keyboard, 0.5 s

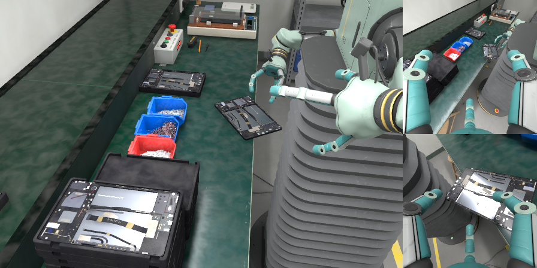R 254 688 1128, -33 58 -75, -42 62 66, 98, tips 0 -64 147, 48 28 147, -46 26 147. L 203 339 516, -39 48 79, 68 -43 59, 142, tips 0 82 147, 71 -41 147, -71 -41 147. Camera 762, 1 62 79, 100 -1 0

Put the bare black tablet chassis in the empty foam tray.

R> d29 f21 w3 k24 e22 l2 x39 thumb 0 16 0 index -15 -9 0 middle 15 -8 0
